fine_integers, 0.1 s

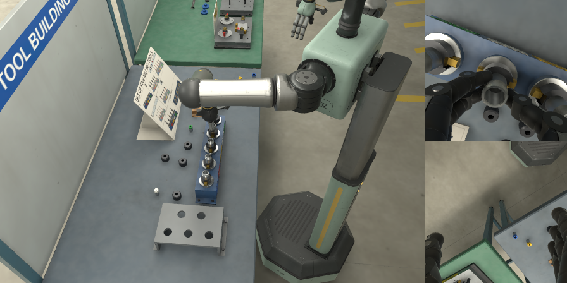R 373 -429 363, 0 0 -100, 0 100 0, 126, tips 0 -75 145, 23 74 147, 0 74 147, -23 74 147. L 502 183 125, 2 -7 -100, -72 69 -6, 16, tips 0 16 144, 23 -13 145, 0 -18 146, -23 -78 145. Base. Camera -229 1071 1346, 42 -51 -75, -81 -59 -5
37268,-42869,36315,-13,-31392,-27,12610,0,-7531,14509,2303,7363,14674,0,7363,14674,-2303,7363,14674,50176,18269,12530,12323,-28762,1075,1644,0,1635,14362,2303,-1317,14529,0,-1779,14599,-2303,-7755,14531,0,0,0

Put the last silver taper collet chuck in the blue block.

37256,-42881,36317,-14,-31406,-16,12610,0,-7528,14510,2303,7360,14675,0,7360,14675,-2303,7360,14675,50185,18247,12449,12319,-28754,1107,147,0,-1093,12945,2303,815,13523,0,994,13218,-2303,-7747,14537,-1,9,-3
